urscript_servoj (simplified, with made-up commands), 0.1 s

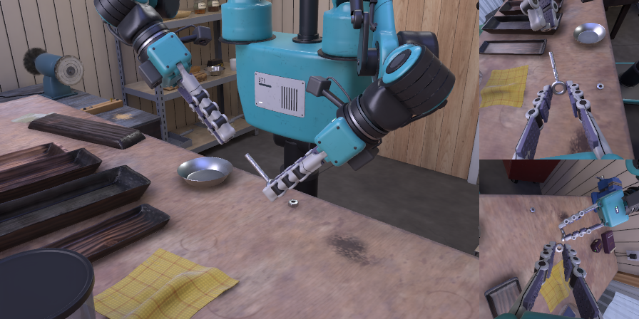R joints -27 62 116 41 82 47, 623 305 173, -17 64 -75, 45 72 52, 15. L joints 38 63 133 43 106 73, 597 406 100, 19 -68 -71, -97 -26 0, 30. Torso joints 317. Camera 1123 827 443, -66 -63 -41, -68 73 -3
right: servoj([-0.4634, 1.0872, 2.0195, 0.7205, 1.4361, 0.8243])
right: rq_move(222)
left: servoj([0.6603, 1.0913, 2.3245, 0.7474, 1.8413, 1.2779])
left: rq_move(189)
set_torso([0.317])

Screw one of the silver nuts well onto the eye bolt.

right: servoj([-0.4755, 1.1165, 2.0383, 0.7642, 1.4163, 0.8381])
right: rq_move(255)
left: rq_move(210)
